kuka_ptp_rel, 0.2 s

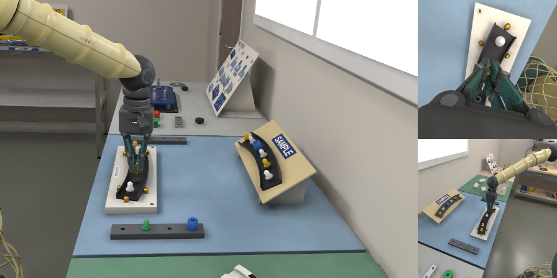R joints 124 23 50 101 -61 -63 -47, 735 -42 941, 0 -1 -100, -95 -30 0, 7. Torso joints 573. Camera 1125 -988 1391, -20 92 -35, 97 23 6

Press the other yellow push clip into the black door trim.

PTP_REL {A1 -0.14, A2 0.00, A3 -0.13, A4 -0.02, A5 -0.08, A6 0.18, A7 -0.05}
GRIP(7.1)
